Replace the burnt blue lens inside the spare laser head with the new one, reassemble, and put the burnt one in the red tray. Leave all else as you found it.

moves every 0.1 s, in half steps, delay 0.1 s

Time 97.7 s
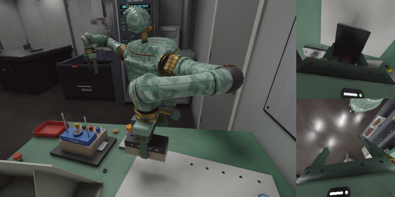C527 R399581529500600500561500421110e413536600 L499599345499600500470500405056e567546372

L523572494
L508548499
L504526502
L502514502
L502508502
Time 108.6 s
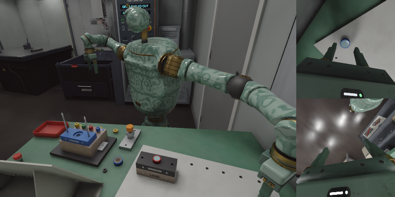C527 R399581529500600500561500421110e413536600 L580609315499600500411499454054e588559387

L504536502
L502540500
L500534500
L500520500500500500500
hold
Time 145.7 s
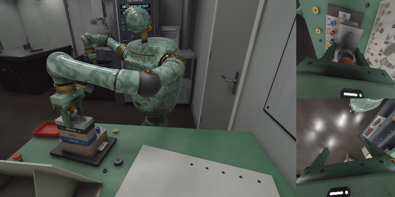C527 R398581529500600500561500421110e413536600 L427586376498600500469500405071e499548372

L500500500
hold
hold
hold
L502490500500500498500
L502478500
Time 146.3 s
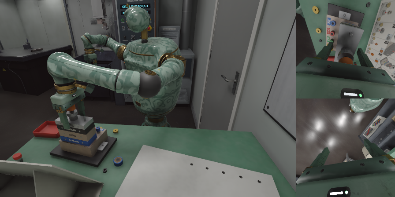C527 R399581529500600500561500421110e413536600 L427586376498600500469500405077e499549372

L500466500
L498458504
L483458512500508500500
L465462527500518500488
L449472551498524500500
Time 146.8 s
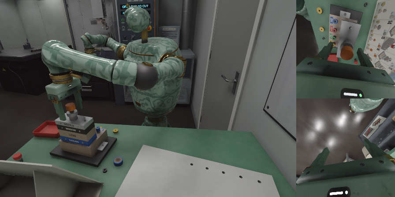C527 R399581529499600500561500421110e413536600 L425577377499600501465500406077e496542374

L444486573498530500475
L467514585500532500500
L495542588500534500486
L516570582500536502500
L525588573500536502493
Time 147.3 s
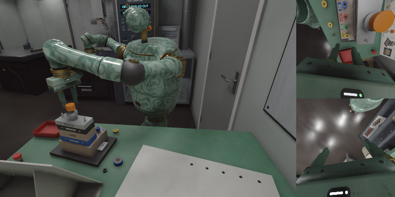C527 R399581529500600500561500421110e413536600 L416581398500600500438499421038e485541382

L524602559502536500500
L521610548502538500500
L514606538502536500500
L509596527500530500500
L504570517500522500500
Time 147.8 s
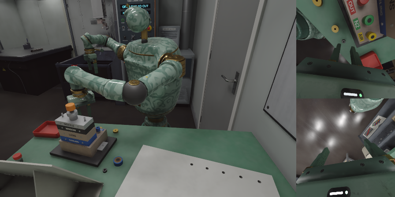C527 R399581529500600500561500421110e413536600 L421609412499600500415499447031e487560380

L501542508500514500500
L502520504500506500500
hold
hold
hold
L500512500
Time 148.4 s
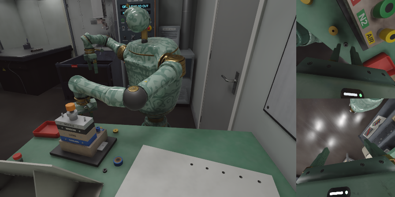C527 R399581529500600500561500421110e413536600 L421618414499600500411499454031e487566381

L500524498
L500526500
L500520500
L502514500
L502510500
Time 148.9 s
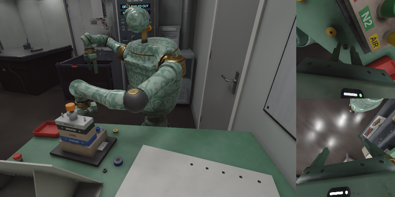C527 R399581529500600500561500421110e413536600 L421623414499600500411499454031e487569382

hold
hold
L500500500500500500470
hold
hold
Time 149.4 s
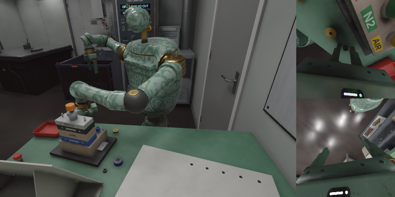C527 R399581529500600500561500421110e413536600 L421624414499600500411499454016e487569382

hold
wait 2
L502488500
L500474500500498500500
L498446496500486500500
L499422490500474500500
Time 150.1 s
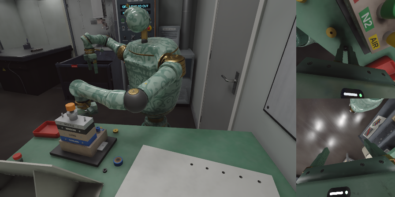C527 R399581529500600500561500421110e413536600 L421621414499600500411499454015e487568382

L496404476500468500500
L492396461500462500500e499446494
L489396449500460500500
L488402440500460498500
L487406434500460498500
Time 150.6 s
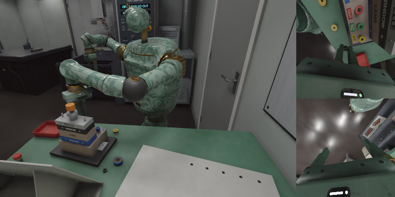C527 R399581529500600500561500421110e413536600 L419596405499600500430499428015e487554380

L485412428500460500500
L486422424500462502500
L485434426498466502500
L488458438498474500500
L490480457498482500500
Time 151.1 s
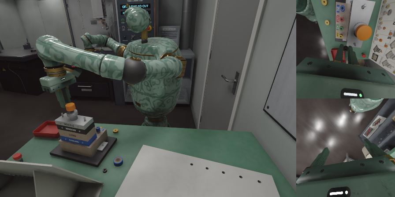C527 R399581529499600500561500421110e413536600 L415573386499600501461501408015e486538382

L494500477498490500500
L499512492
hold
L502504500
hold
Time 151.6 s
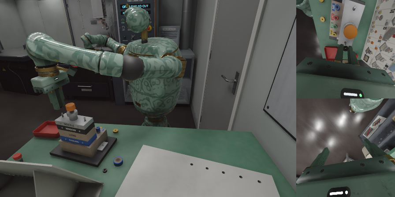C527 R399581529500600500561500421110e413536600 L414572379499600500469500405015e484537384

hold
L500508502
L500518502
L500524500
L502524500
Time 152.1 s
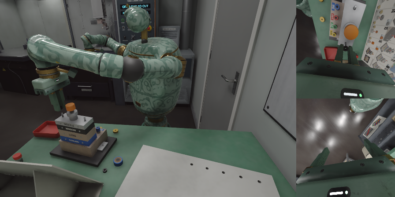C527 R399581529500600500561500421110e413536600 L414574380500600500469500405015e485538383

L502520502
L502516500
L500508500
hold
hold
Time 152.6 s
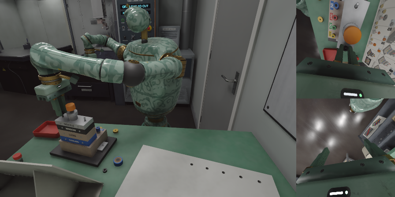C527 R399581529500600500561500421110e413536600 L414580380499600500469500405015e485542382

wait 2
L502506500
L502512500
L502512500
L500508500
L500506500
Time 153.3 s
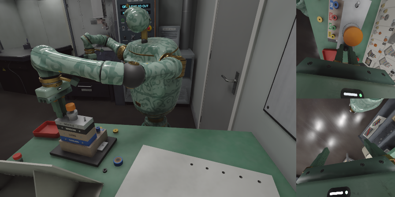C527 R399581529500600500561500421110e413536600 L414582380500600500469500405015e485543381

L500508502
hold
hold
L502504500500500500515
hold
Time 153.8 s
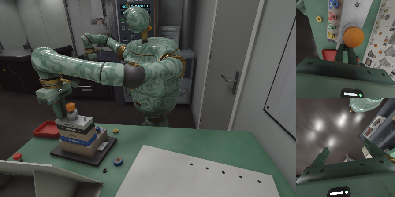C527 R399581529499600500561500421110e413536600 L414583380499600500469500405015e485544381

hold
hold
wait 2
L502482502
L500462498
L498460482500506500500
